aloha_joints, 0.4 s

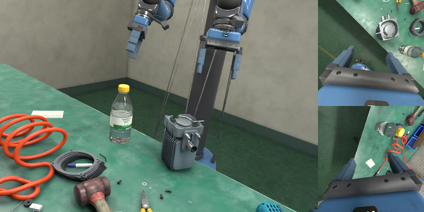R joints -30 22 82 -8 -79 82, 596 53 268, 43 10 -90, 70 60 40, 94. L joints 18 15 95 -5 -93 -162, 555 388 272, 25 17 -95, 60 -80 1, 94. Torso joints 845. Camera 1227 715 420, -73 -58 -36, -65 75 13
[0.309, 0.260, 1.666, -0.089, -1.627, -2.820, 1.00, -0.532, 0.386, 1.431, -0.136, -1.384, 1.431, 1.00, 0.845]

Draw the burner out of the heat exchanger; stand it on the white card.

[0.264, 0.231, 1.631, -0.140, -1.419, -2.791, 1.00, -0.582, 0.344, 1.388, -0.163, -1.148, 1.236, 1.00, 0.845]
